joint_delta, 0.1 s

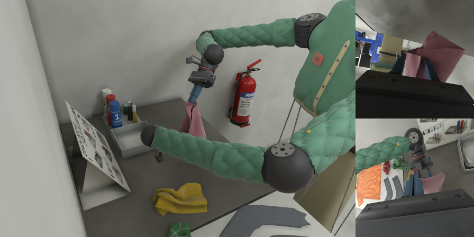R joints 68 48 -73 130 52 -63 -114, 680 -37 353, 50 50 -71, 40 -86 -32, 2. L joints 75 25 -99 80 -46 90 -111, 686 -1 152, -80 -29 -53, 34 -94 0, 45. Torso joints 856. Base. Camera 915 818 838, -17 -82 -55, -98 18 3

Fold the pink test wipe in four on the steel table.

R500500500500500500500502 L500500500501500499500500 B500500500
